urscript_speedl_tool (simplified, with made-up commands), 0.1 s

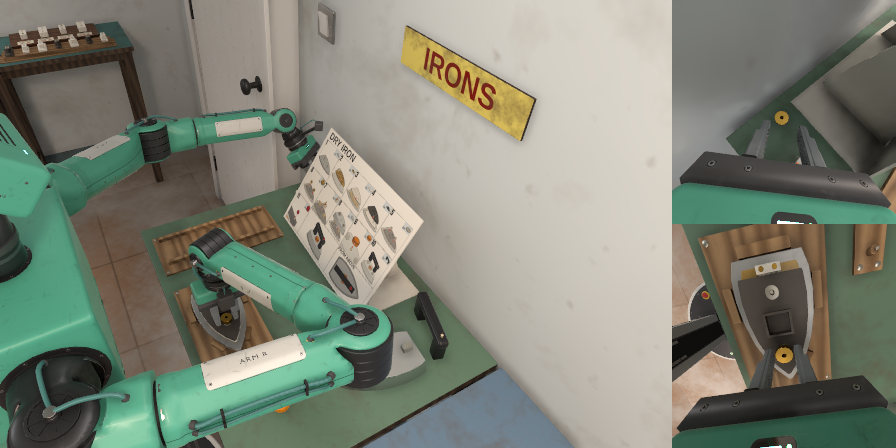R -213 886 665, 1 100 0, 87 -1 49, 29. L -12 885 1195, 57 79 -23, -36 0 -93, 40. Base. Camera 936, 3 67 74, 100 -4 0

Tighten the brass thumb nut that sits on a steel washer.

right: speedl(in_tool([0.001, -0.004, -0.005, 0.01, -0.02, 2.16]), a=5)
right: rq_move(220)
left: speedl(in_tool([0.000, 0.000, 0.000, 0.00, 0.00, 0.00]), a=5)
left: rq_move(162)
set_base([0.000, 0.000, 0.00])
